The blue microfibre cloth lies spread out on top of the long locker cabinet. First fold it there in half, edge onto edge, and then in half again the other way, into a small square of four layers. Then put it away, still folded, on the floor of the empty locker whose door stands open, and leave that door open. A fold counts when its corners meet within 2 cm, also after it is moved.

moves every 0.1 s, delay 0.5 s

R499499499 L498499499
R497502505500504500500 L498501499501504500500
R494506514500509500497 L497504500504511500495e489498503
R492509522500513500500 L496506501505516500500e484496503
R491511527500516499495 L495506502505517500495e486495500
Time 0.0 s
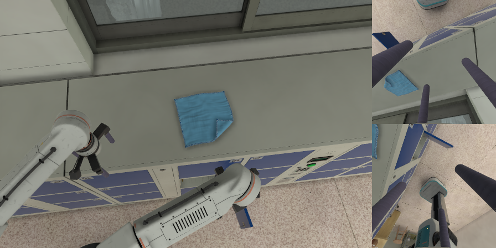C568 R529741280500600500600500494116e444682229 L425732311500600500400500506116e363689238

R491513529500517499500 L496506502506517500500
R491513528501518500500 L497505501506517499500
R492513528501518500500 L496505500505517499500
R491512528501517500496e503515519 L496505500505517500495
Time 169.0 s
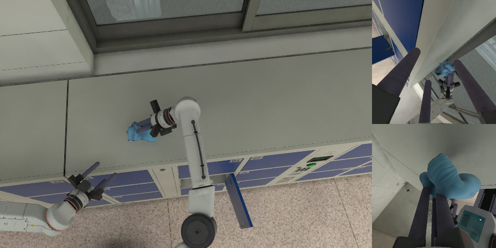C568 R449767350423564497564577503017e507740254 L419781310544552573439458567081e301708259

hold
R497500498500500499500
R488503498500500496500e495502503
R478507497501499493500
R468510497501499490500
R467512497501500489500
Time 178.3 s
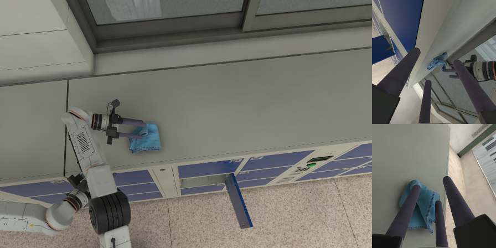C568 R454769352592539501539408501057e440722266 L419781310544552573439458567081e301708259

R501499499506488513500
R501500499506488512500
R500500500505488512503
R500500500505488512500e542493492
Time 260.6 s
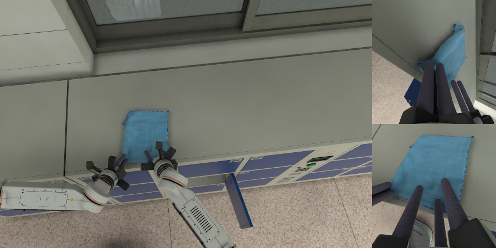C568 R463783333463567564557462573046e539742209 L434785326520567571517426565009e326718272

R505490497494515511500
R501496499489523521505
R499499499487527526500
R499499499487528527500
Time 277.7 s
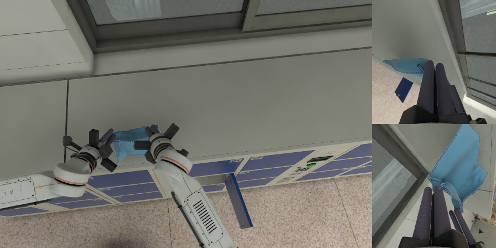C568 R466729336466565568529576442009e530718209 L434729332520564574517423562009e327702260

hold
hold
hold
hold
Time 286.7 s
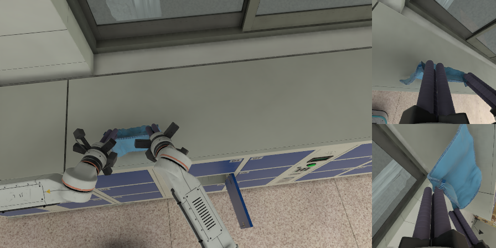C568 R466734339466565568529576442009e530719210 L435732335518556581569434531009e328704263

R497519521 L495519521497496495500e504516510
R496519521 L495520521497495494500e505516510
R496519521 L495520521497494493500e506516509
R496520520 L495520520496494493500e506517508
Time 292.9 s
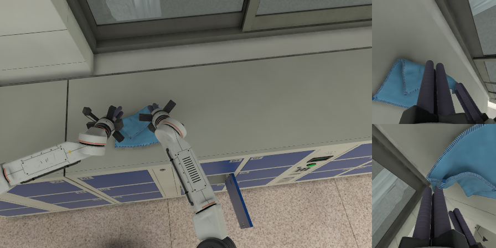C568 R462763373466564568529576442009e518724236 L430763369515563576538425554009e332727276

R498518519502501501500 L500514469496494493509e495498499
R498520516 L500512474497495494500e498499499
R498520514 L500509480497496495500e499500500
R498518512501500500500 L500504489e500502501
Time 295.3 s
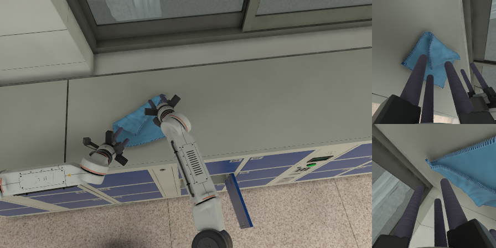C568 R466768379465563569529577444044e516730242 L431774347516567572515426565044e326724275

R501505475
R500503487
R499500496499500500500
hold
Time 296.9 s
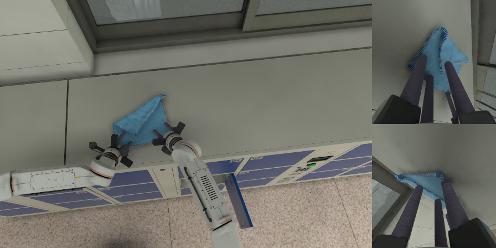C568 R470786356457567560539574445047e531737225 L433786347513567573512426566044e329728276

R497503494500500500484 L503503496499500500484
R496504494 L504504496
R497504495 L504504497
R497504496499500499500 L503504497
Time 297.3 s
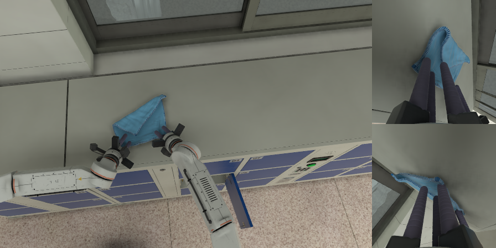C568 R469787355457567561539575446021e531738225 L433787346513566574512425565020e330729277

hold
R498503498 L501503498
R499501498 L500501498
R499496499 L500496499
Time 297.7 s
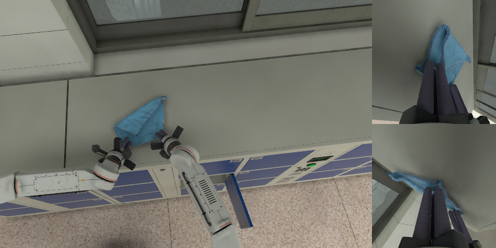C568 R468788353457566561539575446009e532738223 L435788345513567573512425565009e332728277

R499490499 L500489499e500500500
R498482499 L500482498e500497499
R498477498 L498479498e500494498
R499481498 L498481498e501495498
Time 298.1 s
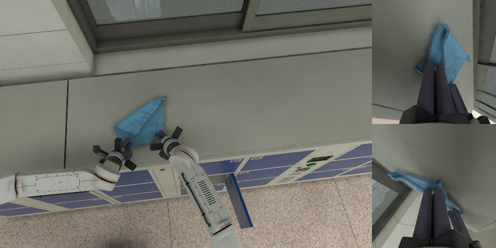C568 R467788353457567561539575446009e532738223 L436788345513566574512425565009e333728277

R499488498 L499487499
R499493499
L499498499
hold
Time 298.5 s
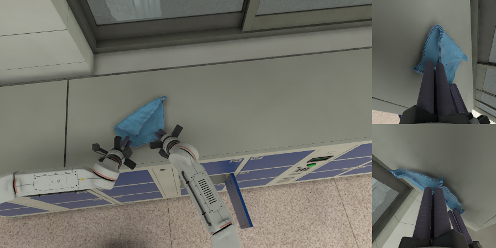C568 R467783353457567560539574445009e532736223 L436783345513567573512426566009e333727276

hold
hold
R499499499 L499499499
hold
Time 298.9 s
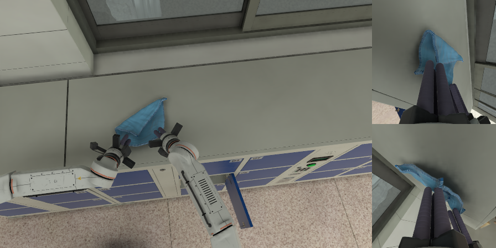C568 R467779352457567560539574445009e531734222 L436779345513567573512426566009e332725275

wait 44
R498488500 L499489501
R498477501500501500500e497497504 L499478502500501500500
R498471501e495493505 L499471502
R498469501500501500500e493489505 L499469503501501499500
R498467501500502500500e493488504 L499468503501502500500
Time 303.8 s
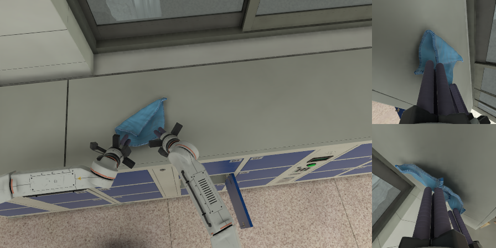C568 R467779353457567560539574445009e531734222 L436779345513567573512426566009e332725275

R498467499e493487503 L499468502500502500500
R498467498500502500500e494488502 L499468500500502500500
R499467496500502500500e495490501 L499468498500502500500
R500468494500502500500e495489499 L499468497500502500500
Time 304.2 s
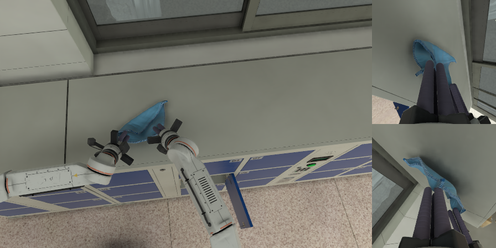C568 R467769354458567561539574445009e530732223 L436769346514567573513426566009e332722274

R499469491500503500500e496489497 L499469495500502500500
R498470487e498490494 L499470491500502499500
R498471483500502499500e499491492 L498472486500502499500
R497475479500502499500 L497474481501502500500
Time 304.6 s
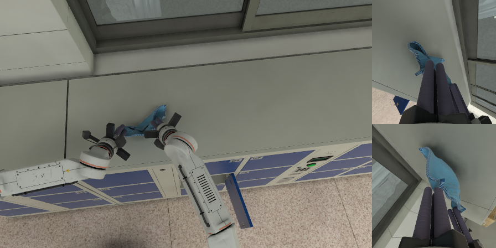C568 R467755353459567562537574444009e528727223 L436756347516567572515426565009e332718272

R497479475500502500500 L496477477500503500500e495492494
R497481473500502500500 L496479475500502500500e494492494
R497483473500502500500 L496483474500502500500e494491494
R496485476500502500500 L496485477500502500500e495491494
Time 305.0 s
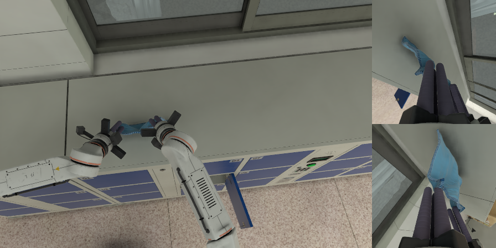C568 R467742349461567563535574443009e527722220 L436743345519567572516426565009e331713269

R497488480 L497487481e497494495
R497493489 L498493489
L498498496
R499499500
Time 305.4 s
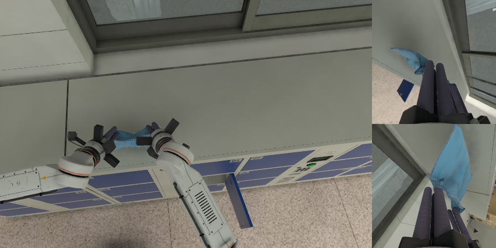C568 R466733339464567565533574442009e529720213 L435733335521567571519425564009e328709266

R499499499
hold
hold
R498498498 L499498498
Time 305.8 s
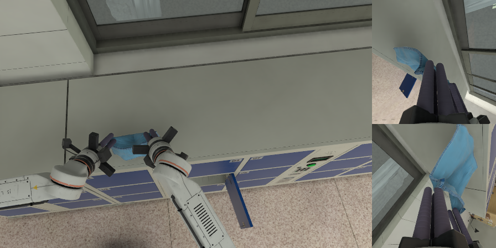C568 R465729332465567565532574441009e531719208 L435729328523567571520426564009e326705263

R498498498
hold
R499499498 L498499498
hold
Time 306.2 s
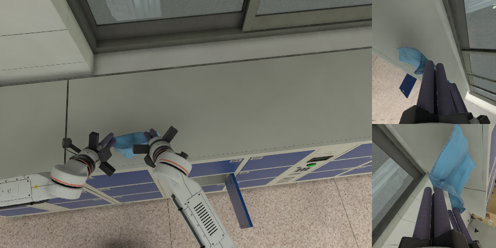C568 R465729332465567565532574441009e531719208 L435729328522567571520426564009e325705263

hold
hold
hold
hold
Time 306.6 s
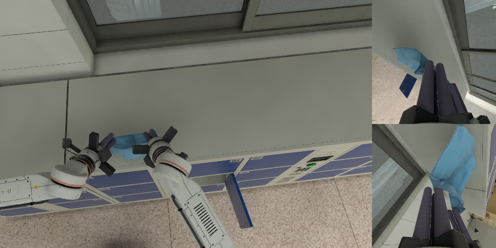C568 R465729332465567565532574441009e530719208 L435729328522567571520426564009e326705263

hold
hold
hold
hold
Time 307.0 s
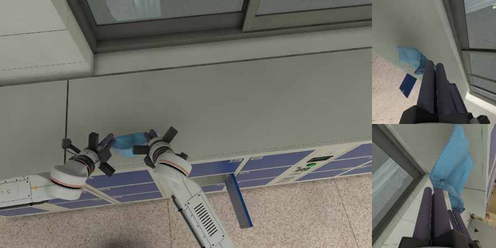C568 R465729332465567565532574441009e531719208 L434729328522567571520426564009e325705263

hold
hold
hold
hold
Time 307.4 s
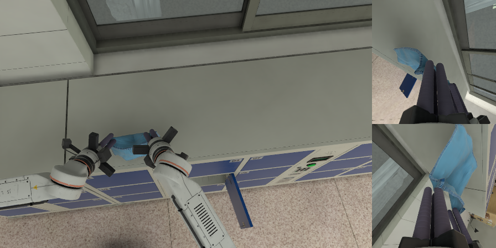C568 R465729332465567565532574441009e531719208 L434729328522567571520426564009e325705263

hold
hold
hold
hold
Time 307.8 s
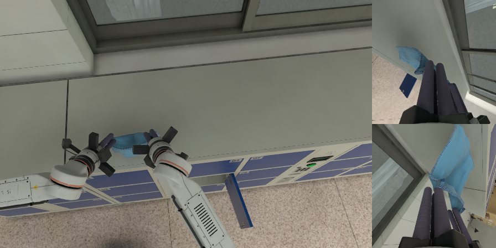C568 R465729332465567565532574441009e531719208 L434729328522567571520426564009e325705263

hold
hold
hold
hold
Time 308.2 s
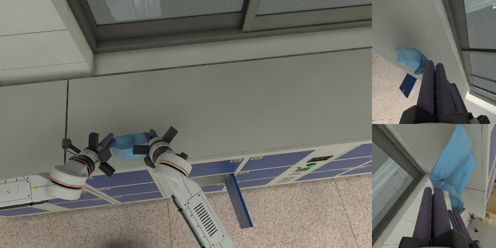C568 R465729332465567565532574441009e531719208 L434729328522567571520426564009e325705263

hold
hold
hold
hold
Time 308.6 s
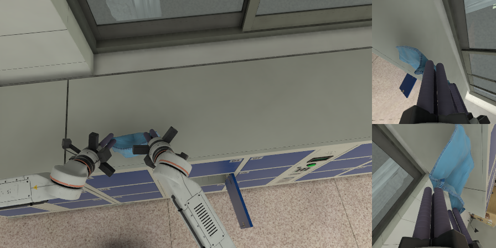C568 R465729332465567565532574441009e531719208 L434729328522567571520426564009e325705263

hold
hold
hold
hold
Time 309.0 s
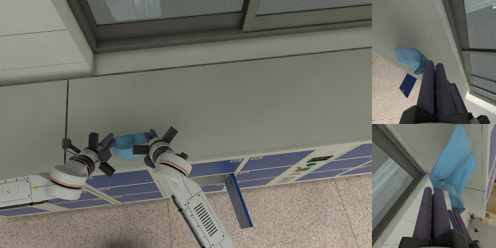C568 R465729332465567565532574441009e531719208 L434729328522567571520426564009e325705263

hold
hold
hold
hold
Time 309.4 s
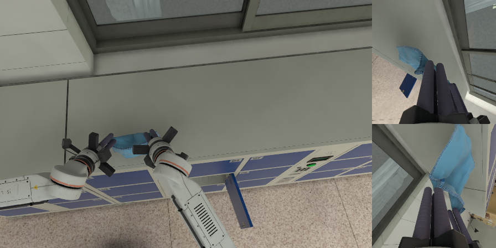C568 R465729332465567565532574441009e531719208 L434729328522567571520426564009e325705263

hold
hold
hold
hold
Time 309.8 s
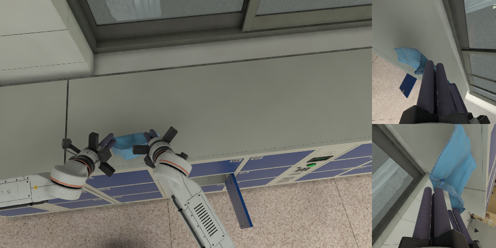C568 R465729332465567565532574441009e531719208 L434729328522567571520426564009e325705263

hold
hold
hold
hold
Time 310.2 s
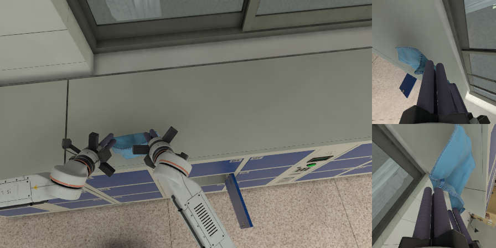C568 R465729332465567565532574441009e531719208 L434729328522567571520426564009e325705263

hold
hold
hold
hold
hold
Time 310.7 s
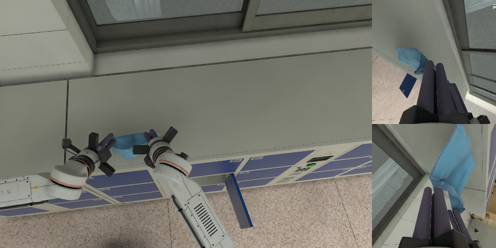C568 R465729332465567565532574441009e531719208 L434729328522567571520426564009e325705263

hold
hold
hold
hold
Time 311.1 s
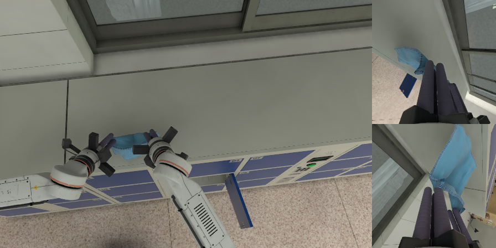C568 R465729332465567565532574441009e531719208 L434729328522567571520426564009e325705263

hold
hold
hold
hold
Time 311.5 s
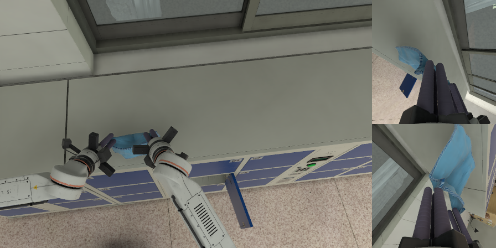C568 R465729332465567565532574441009e531719208 L434729328522567571520426564009e325705263

R498508500 L499509500
R499519503 L499519503
R500523510 L500523510
R500522516 L500521516e503516512
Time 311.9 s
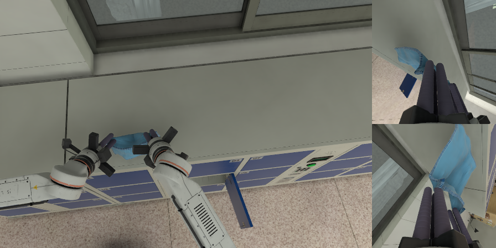C568 R465729332465567565532574441009e531719208 L434729328522567571520426564009e325705263

R500518521 L500518521e505518513
R500515524 L500515524e506516511
R500514524 L499514524e506515510
R499515523 L499515523e505516510
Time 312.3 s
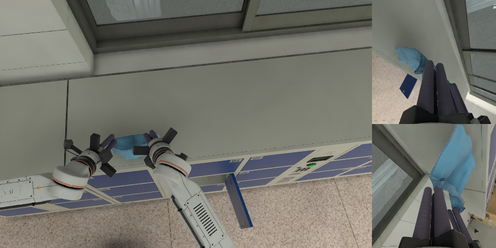C568 R465733332465567565532574441009e531721208 L434733329522567571520426564009e325706264

R498516522 L498516522e504517510
R497517521 L498517521e504517510
R497517521 L496518521
R497518521e492506520 L496519521
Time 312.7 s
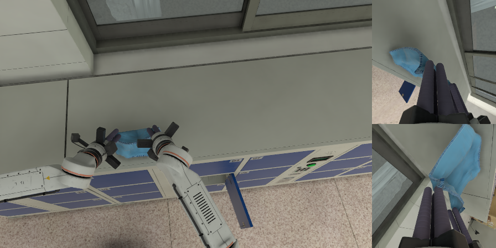C568 R466742342464567565532574441009e530721214 L435742338522567571520426564009e326712268

R496519520e492507520 L495519521
R496520519e491506519 L496519519
R496517517e491506518 L496518517
R496514513e493506515 L496515513
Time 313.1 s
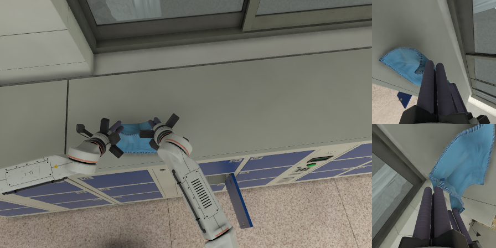C568 R466750352464567565532574441009e527722221 L435750349522567571520426564009e328719272

R498507507e495503510 L497507507
Re498502504
hold
hold
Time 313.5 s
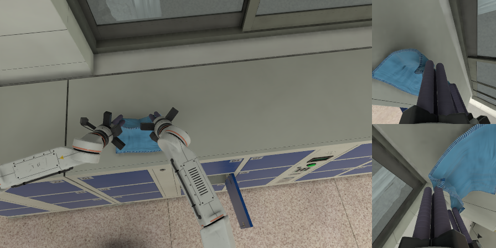C568 R465759362464567565532574441009e523724229 L434759359522567571520426564009e329725275

R498499499
hold
L498500500
R499499500 L499500500
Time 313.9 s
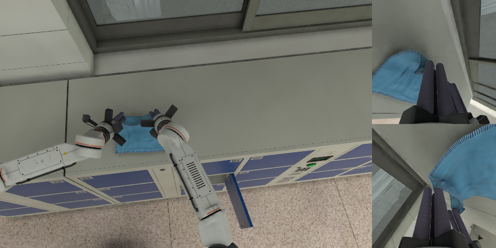C568 R464764366465567565532574441009e522725232 L433763363522567571520426564009e329728276

R498499500
L499499499
R499499499
hold
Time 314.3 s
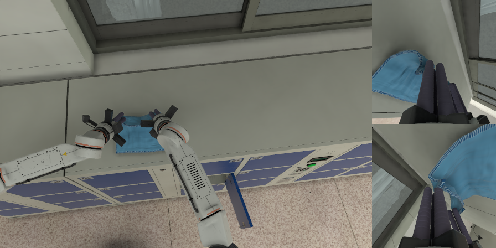C568 R464763366465567565532574441009e521725232 L433763363522567571520426564009e329728276

hold
hold
hold
hold
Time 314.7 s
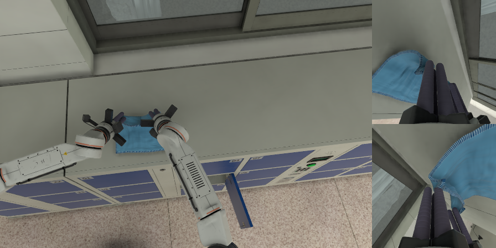C568 R464764367465567565532574441009e521725233 L433764363522567571520426564009e329728277

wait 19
R501504492500502500500 L501505493500502500500
R504510485500503500500 L504511487500503500500
R505513481500502499500 L505514483500502501500
R505514479500502499500 L505514480501502501500
R503513479501501498500e511507487 L503513479501502502500e498504501
R502512478501501497500 L501513479501501503500e500503501
R501512477501500496500 L500512478501500504500e503500500
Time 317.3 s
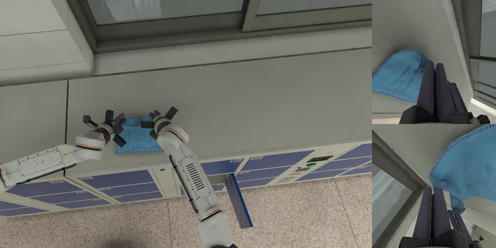C568 R464766365466567566531574441009e522725231 L434766361524567570521426564009e329728277

R501512477502500496500 L500511478501500504500
R501512477502500495500 L500512478501500505500
R501512478502500495500 L501512478502500505500
R501511480502500495500 L500510480502500505500e509498500
